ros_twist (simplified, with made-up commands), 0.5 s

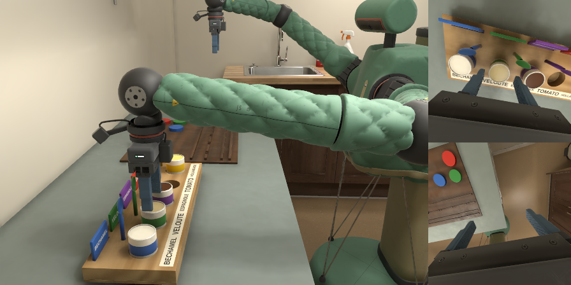R 703 -231 294, 0 0 -100, 0 -100 0, 110. L 768 750 95, 0 0 -100, 0 -100 0, 64. Base. Camera 595 1368 429, 7 -94 -34, -100 -7 -1

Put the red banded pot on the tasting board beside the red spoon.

right_twist: {linear: {x: -0.001, y: -0.001, z: 0.000}, angular: {x: 0.00, y: 0.00, z: 0.00}}
right_gripper: {position: 0.110}
left_twist: {linear: {x: 0.037, y: -0.126, z: 0.102}, angular: {x: 0.00, y: 0.00, z: 0.00}}
left_gripper: {position: 0.067}
cmd_vel: {linear: {x: 0.000, y: 0.000}, angular: {z: 0.000}}
